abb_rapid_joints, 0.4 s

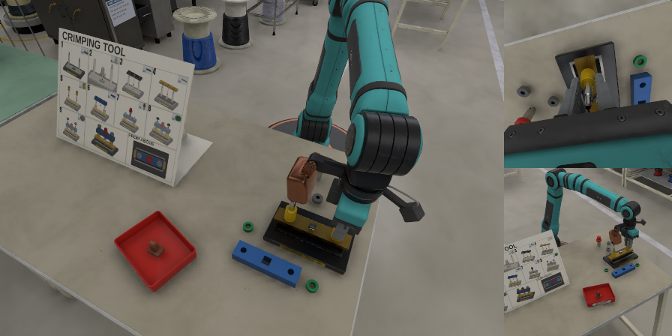R joints -20 12 88 0 80 107, 735 243 78, 0 0 -100, 100 4 0, 23. Base. Camera 1091 219 564, -61 -31 -73, -48 88 3
MoveAbsJ [-19.8,11.7,87.9,-0.1,80.1,107.5], vmax, fine, tool0;
g_MoveTo 22.9;
Set_base [0.0,0.0,0.0];

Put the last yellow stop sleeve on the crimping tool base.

MoveAbsJ [-19.8,11.7,87.6,-0.1,80.6,107.5], vmax, fine, tool0;
g_MoveTo 34.9;
Set_base [0.2,0.2,0.0];
